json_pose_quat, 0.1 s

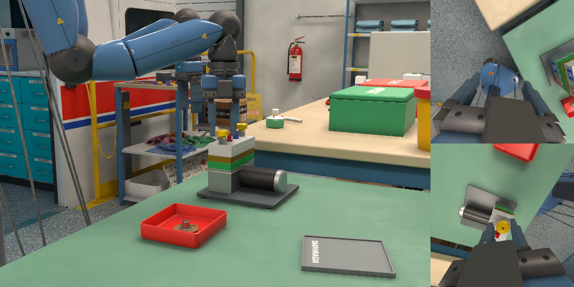R 482 -95 157, 0 0 -100, -100 0 0, 36. L 414 170 178, 3 0 -100, 31 -95 1, 94. Base. Camera 386 -1166 347, 7 98 -20, 100 -7 0
{"right": {"position": [0.482, -0.095, 0.157], "rotation": [0.001, 0.708, -0.706, 0.000], "gripper": 0.036}, "left": {"position": [0.414, 0.170, 0.178], "rotation": [0.003, 0.988, 0.156, 0.013], "gripper": 0.094}, "base": [0.000, 0.000, 0.000]}

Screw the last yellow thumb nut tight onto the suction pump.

{"right": {"rotation": [0.001, 0.853, -0.522, 0.000]}}
